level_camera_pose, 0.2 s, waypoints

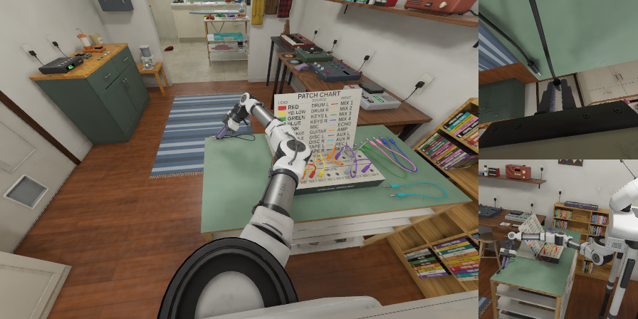R -99 530 640, -64 77 -8, 13 0 -99, 13. Base. Camera 1359, 0 75 66, 100 0 0
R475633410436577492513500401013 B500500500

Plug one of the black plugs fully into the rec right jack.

R476617407437577491513499401000
